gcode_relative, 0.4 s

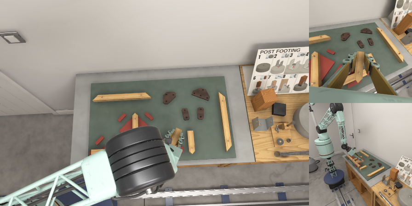R 392 -685 143, 57 -31 -76, -47 -88 0, 30. Base. Camera 131 -610 1408, 33 2 -94, -6 -100 -4

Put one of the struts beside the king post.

G91 G1 X20.0 Y85.9 Z-4.8 A0.4 B0.0 C-11.4 S17.4
